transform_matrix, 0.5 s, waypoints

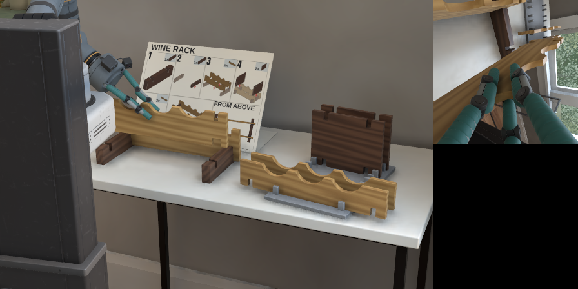R 511 -39 156, -15 -80 -58, 39 -59 71, 20. Base. Camera -1254 -669 786, 90 23 -36, 24 -97 -1
matrix: 0.907 0.392 -0.152 0.511 0.121 -0.589 -0.799 -0.039 -0.403 0.706 -0.582 0.156; gripper: 0.020
base: 0.000 0.000 0.000

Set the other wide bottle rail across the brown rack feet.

matrix: 0.906 0.396 -0.147 0.510 0.127 -0.587 -0.800 -0.024 -0.403 0.706 -0.582 0.122; gripper: 0.000
